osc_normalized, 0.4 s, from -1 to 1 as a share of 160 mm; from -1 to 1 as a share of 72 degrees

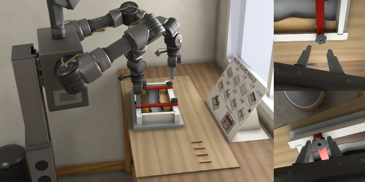R 398 11 990, 0 0 -100, 25 97 0, 42. L 639 159 1040, 0 0 -100, 45 89 0, 42. Base. Camera -15 -1609 1904, 22 86 -45, 96 -26 -4

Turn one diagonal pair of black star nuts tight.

[-0.001, 0.002, 0.001, 0.000, 0.000, 0.000, 0.23, -0.107, 0.054, -0.223, 0.000, 0.000, 0.000, 0.23, 0.000, 0.000, 0.000]
